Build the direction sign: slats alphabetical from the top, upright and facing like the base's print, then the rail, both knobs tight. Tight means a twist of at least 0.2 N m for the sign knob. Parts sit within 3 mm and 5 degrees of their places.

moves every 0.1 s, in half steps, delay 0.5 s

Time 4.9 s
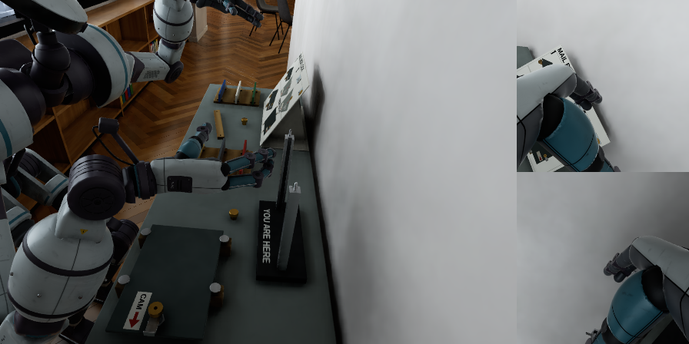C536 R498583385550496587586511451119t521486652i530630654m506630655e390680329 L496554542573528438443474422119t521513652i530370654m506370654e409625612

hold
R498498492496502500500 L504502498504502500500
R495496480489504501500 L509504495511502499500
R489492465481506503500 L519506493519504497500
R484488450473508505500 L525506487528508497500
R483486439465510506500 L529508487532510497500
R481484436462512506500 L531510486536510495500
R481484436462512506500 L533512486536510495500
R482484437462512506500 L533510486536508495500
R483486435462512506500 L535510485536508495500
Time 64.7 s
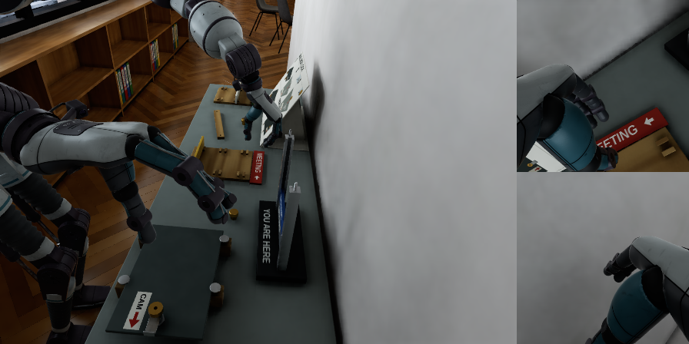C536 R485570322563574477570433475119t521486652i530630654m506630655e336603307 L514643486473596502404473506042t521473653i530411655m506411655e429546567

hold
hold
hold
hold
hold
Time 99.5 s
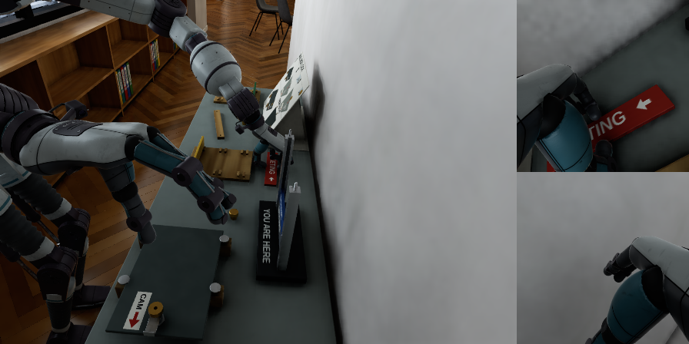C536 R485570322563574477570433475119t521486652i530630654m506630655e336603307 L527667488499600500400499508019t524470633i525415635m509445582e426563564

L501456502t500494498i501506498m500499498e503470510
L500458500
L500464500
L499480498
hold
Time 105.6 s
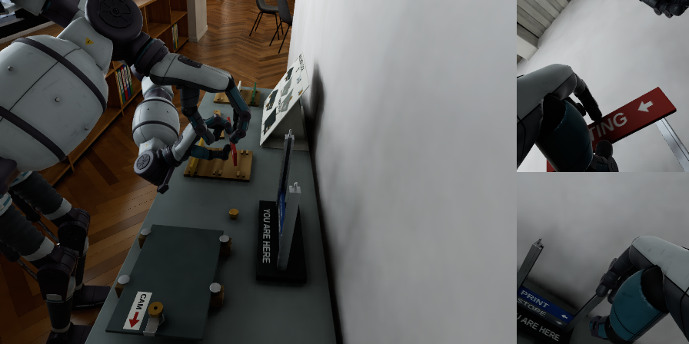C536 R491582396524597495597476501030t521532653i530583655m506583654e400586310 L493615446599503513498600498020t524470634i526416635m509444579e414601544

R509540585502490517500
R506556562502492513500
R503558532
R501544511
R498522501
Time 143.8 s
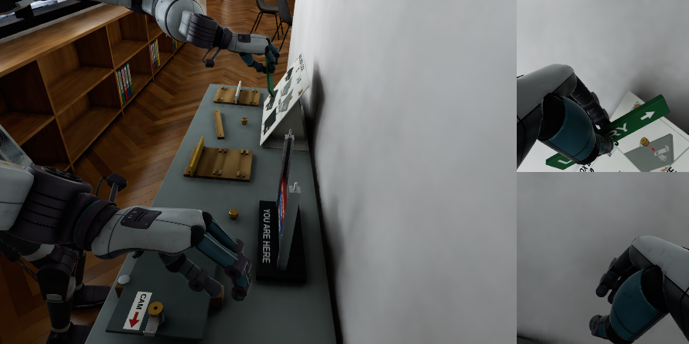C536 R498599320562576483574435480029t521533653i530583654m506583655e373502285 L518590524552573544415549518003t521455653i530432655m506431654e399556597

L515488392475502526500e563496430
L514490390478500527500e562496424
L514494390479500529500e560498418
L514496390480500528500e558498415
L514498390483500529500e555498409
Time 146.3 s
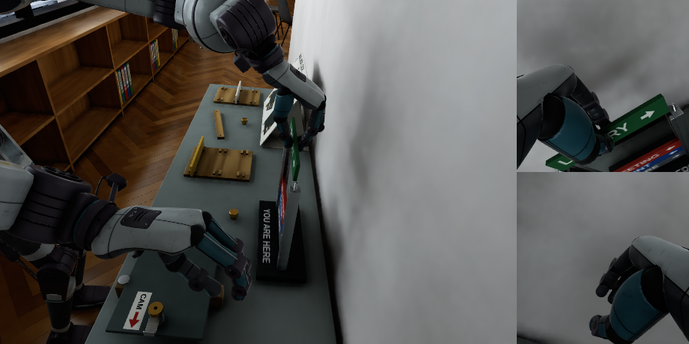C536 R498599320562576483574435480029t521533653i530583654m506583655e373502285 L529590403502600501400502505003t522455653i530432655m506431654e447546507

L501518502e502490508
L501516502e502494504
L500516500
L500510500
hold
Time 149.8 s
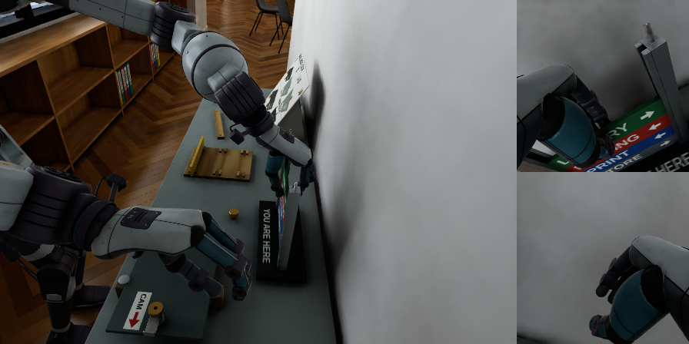C536 R498599320562576483574435480029t521533653i530583654m506583655e372502285 L529624403505600498400505504019t521463653i529423655m506423654e444560507

L500488500
L500470500
L487452502
L465444502499500498500e506472526
L435454504497500495500e503482546
L407480507495500489500e494506559
L390508517492500484500e484532575
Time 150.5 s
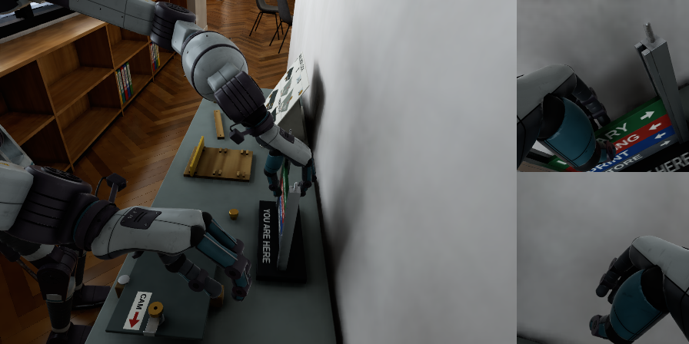C536 R498599320562576483574435480029t521533653i530583654m506583655e373502285 L529624403505600498400505504024t521464653i529420655m506420654e444560507

L388518532488502477500e474542587
L399524553487502475500e465548599
L414530575486500473500e454550608
L429536590486500471500e446550615
L440538598487500471500e438546617
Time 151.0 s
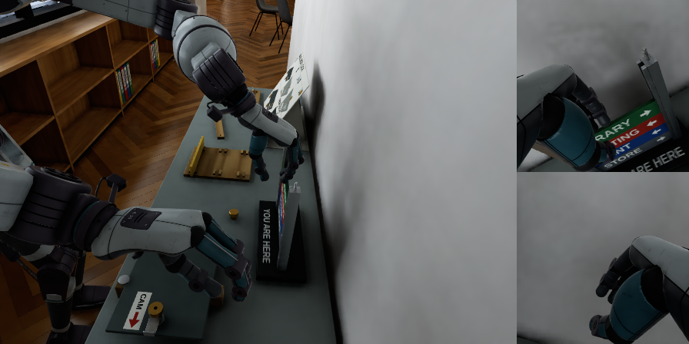C536 R498599319562576483574435480029t521533653i530583654m506583655e373502285 L515613404511599495401511503024t521464653i529420655m506420654e443558521

L446538601490500471500e432544610
L450536601493500472500e427538604
L449538599498500479500e430528596
L451536599504500489500e435510589
L454534599508500503500e445490582
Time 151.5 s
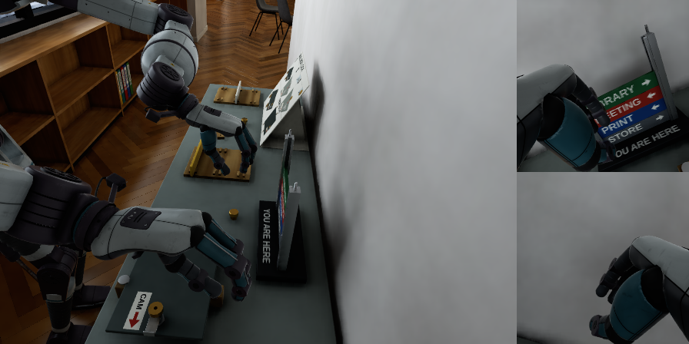C536 R498599320563576483574435480029t521533653i530583654m506583655e372502285 L495618418533593484406533501024t521464653i529420655m506420654e435568542

L458532599514500515500e454472577
L460532599517500525500e462458571
L459530597516498532500e464450567
L460530599515498535500e464444563
L460530599516500537500e462442562
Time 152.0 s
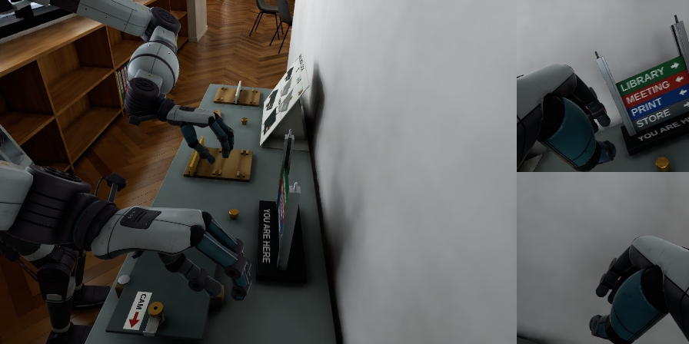C536 R498599320563576483574435480029t521533653i530583654m506583655e372502285 L481627446551584481414552500024t521464653i529420655m506420654e414575572

L463534595514502538500e461448556
L465540587510500538500e462456548
L473542572507500532500e472464534
L483536551505500529500
L492524529504500521500
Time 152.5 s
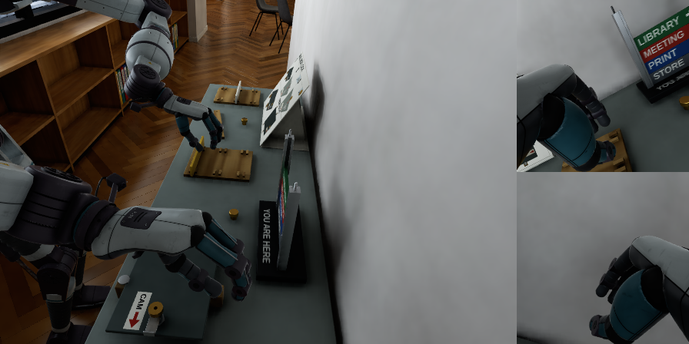C536 R498599320563576483574435480029t521533653i530583654m506583655e372502285 L470635472530595493405531505024t521464653i529420655m506420654e404563589

L498510510502500513500
hold
L500498500
hold
hold
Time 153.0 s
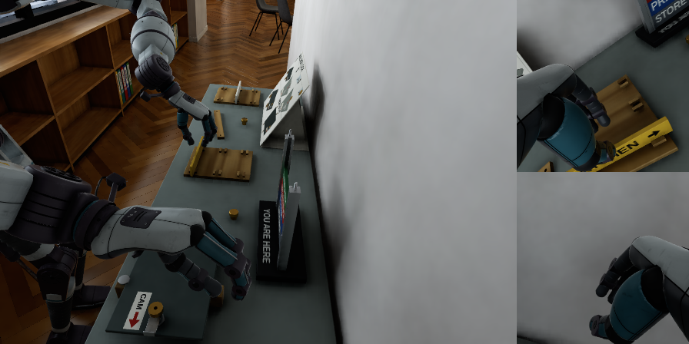C536 R498599320563576483574435480029t521533653i530583654m506583655e372502285 L462644489505600500400505507024t521464653i529420655m506420654e398556597

L502514499t500498500i500502500m500502500
L504528498499500498500t500496500m500501500
L501542497t501493499i500504499m500502500
L502544499t500499500i500501500m500501500e503524492
L500540500m500501500e503518492
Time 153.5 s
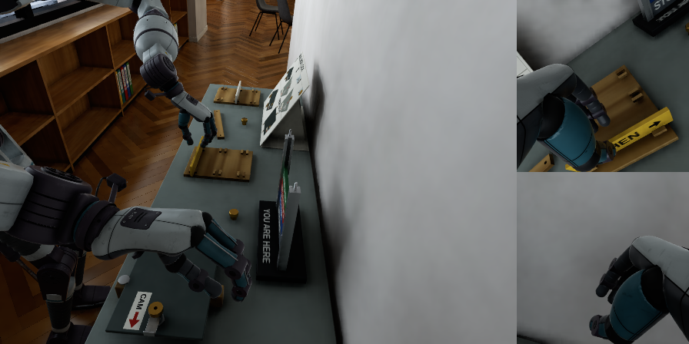C536 R498599320562576483574435480029t521533653i530583654m506583655e372502285 L461646491500600500400500507024t521464653i529420655m506420654e398555597

L500530500e502514495
L500516500
hold
hold
Lt500498500i501502500m500501500
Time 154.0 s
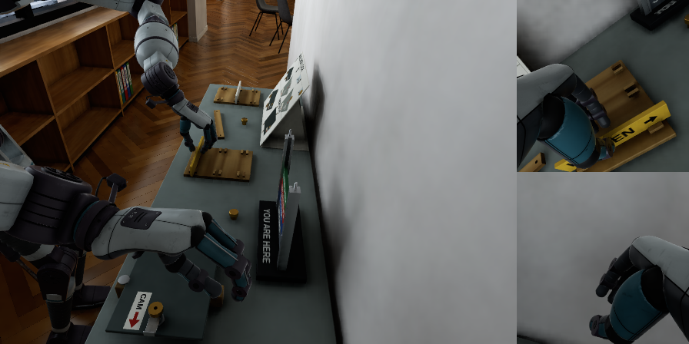C536 R498599320562576483574435480029t521533653i530583654m506583655e373502285 L462654490500600500400500507017t522460653i529422654m506422654e399560595

Lt500495500i501505500m500505500
Li500506500
Lt500495500i500506500m500505500
Lt500495500i500506500m500505500
Li500506500m500505500
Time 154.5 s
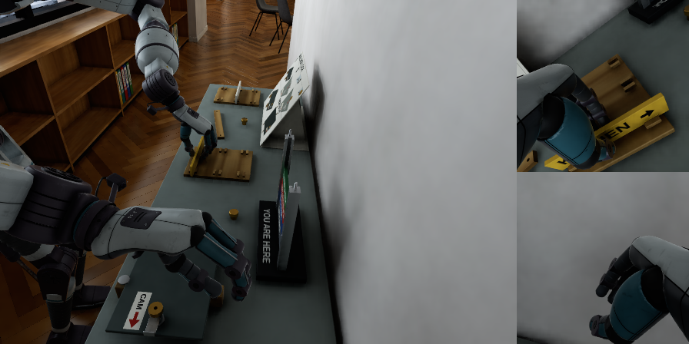C536 R498599320562576483574435480029t521533653i530583654m506583655e373502285 L462657490500600500400500507019t521461653i529422655m506422654e398561595

Lt500501500i500501500m500505500
Lt500496498i500503498m500500499
Lt501489496i500506497m500501498
Lt501483495i499509497m500502498
Li499510497m500504498
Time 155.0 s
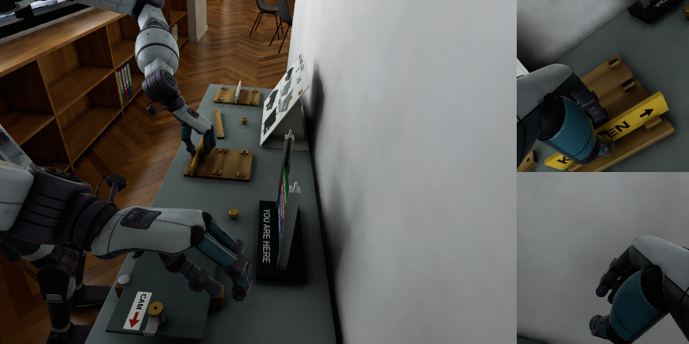C536 R498599320562576483574435480029t521533653i530583654m506583655e373502285 L462657490500600500400500507006t522455654i530430655m506429655e398561595

hold
hold
L500478500
L500454500
L502422499e502456513
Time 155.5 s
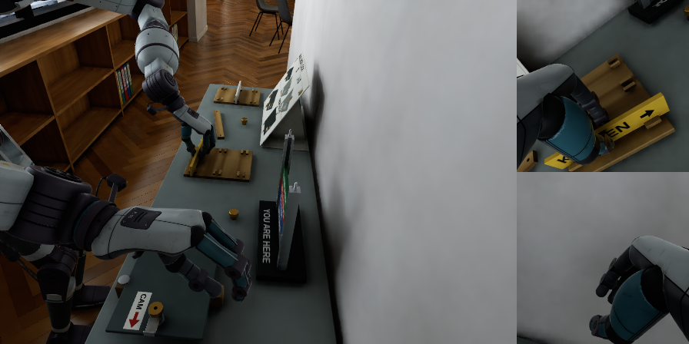C536 R498599320562576483574435480029t521533653i530583654m506583655e373502285 L462657490500600500400500507003t521454653i530431655m506430654e398561595

L499402498e505444513
L503384496e505436513
L502384495e505438511
L505380493e508436507
L506382490e511436504
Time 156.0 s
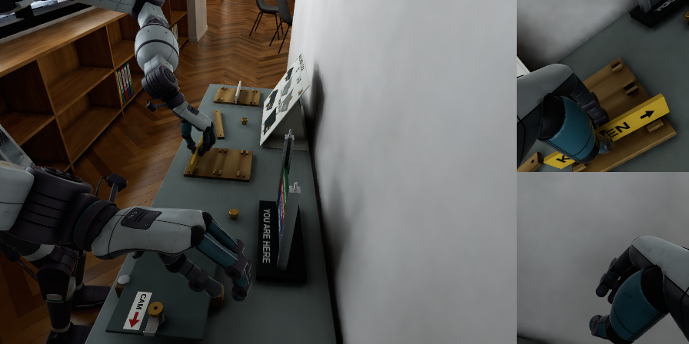C536 R498599320563576483574435480029t521533653i530583654m506583655e373502285 L462651490501600500400501507003t521454653i530431655m505430654e398557597

L510382488e513434498
L514382484e517434494
L519384475e526438485
L527392464500498500500e537442472
L543410447e557450453
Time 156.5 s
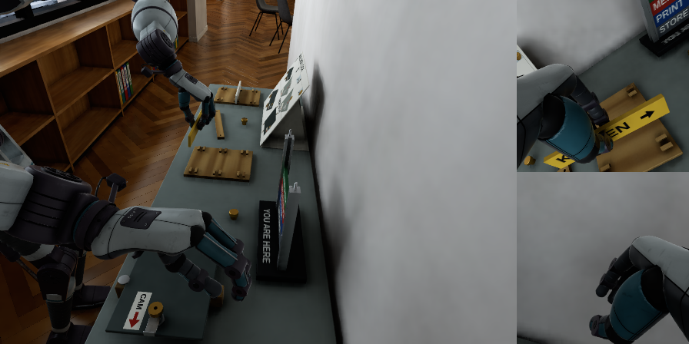C536 R498599320562576483574435480029t521533653i530583654m506583655e373502285 L462622489501600500400501507003t521454653i530431655m505430654e399541600

L556428429e571460437
L565460416500500500500e579478422
L572476408501498497500e579486413
L572494408501498497500e577496408
L571500406500498496500e570502409
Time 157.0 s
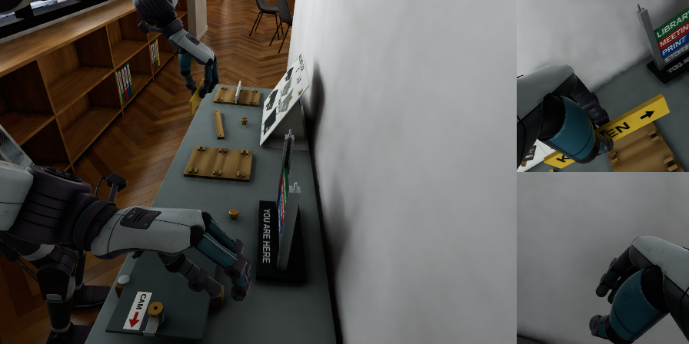C536 R498599320563576483574435480029t521533653i530583654m506583655e373502285 L467593483501600500400501506003t521454653i530431655m505430654e407526594

L572502408e563506408
L574500407e558504406
L574502407498500496500e552506404
L573504405499500494500e547508402
L574502407499498494500e542508401
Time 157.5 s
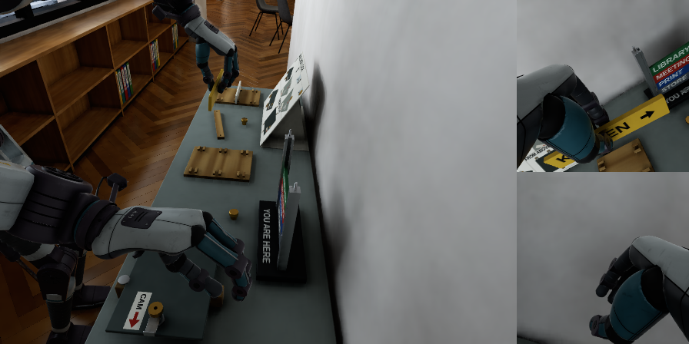C536 R498599319562576483574435480029t521533653i530583654m506583655e373502285 L484585461501600500400501505003t521454653i530431655m505430654e427523572

L572504408e538508398
L572506408498498496500e534510398
L572504408e528510396
L571502410499500494500e522508397
L566506417e516510402
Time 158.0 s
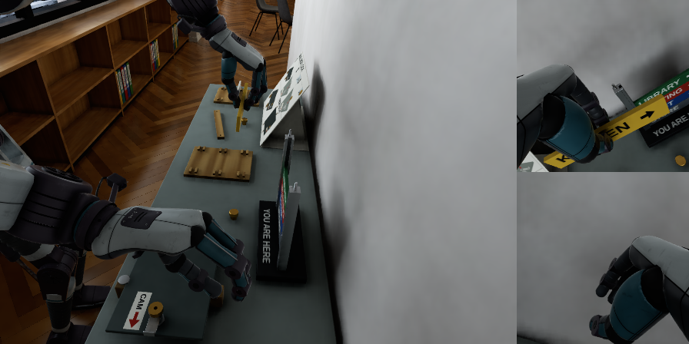C536 R498599320562576483574435480029t521533653i530583654m506583655e373502285 L501585439503600500400503504003t521454653i530431655m505430654e439523552

L551512436e510512423
L535516458e504514446
L525520474498498496500e503514465
L518516482
L509514491
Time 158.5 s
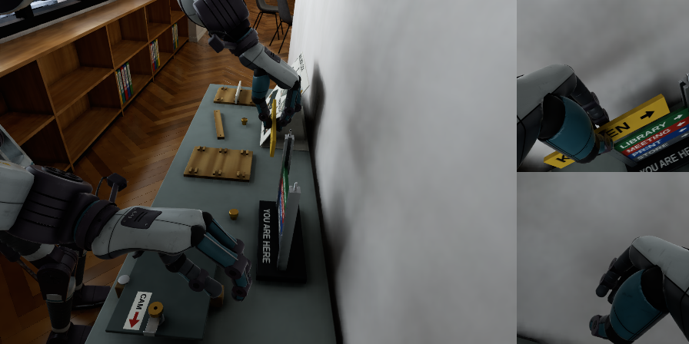C536 R498599320562576483574435480029t521533653i530583654m506583655e373502285 L521586413504600500400504503003t521454653i530431655m505430654e448525519

hold
hold
L500500500499500498500
hold
hold
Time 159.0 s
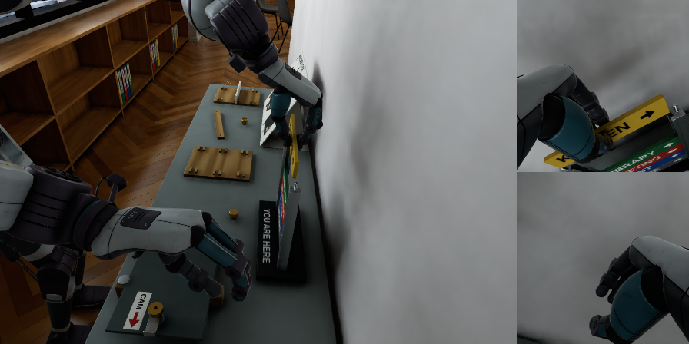C536 R498599320562576483574435480029t521533653i530583654m506583655e373502285 L529590403505600499400505502003t521454653i530431655m505430654e449528509

L498512501e499526503
L498524501497498499500e498548505
L498530501e497544504
L501520502e498522501
L500516500
